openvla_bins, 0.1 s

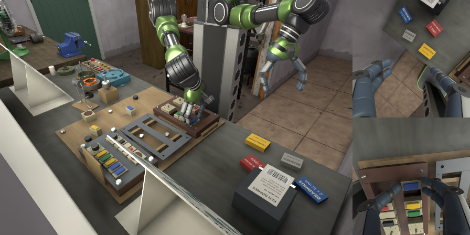R 69 4 831, 2 83 56, -71 41 -58, 43, tips 0 -31 145, 12 29 147, -12 30 146. L 346 -100 705, 15 94 32, -96 5 29, 80, tips 0 49 146, 12 -48 147, -12 -48 147. Base. Camera 558, -3 -81 -59

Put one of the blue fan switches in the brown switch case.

116 123 124 128 116 120 98 128 128 128 128 129 128 128 128 128 128 128 128 128 128 128 161 128 128 128 128 128 128 128 128 128 128 128 128
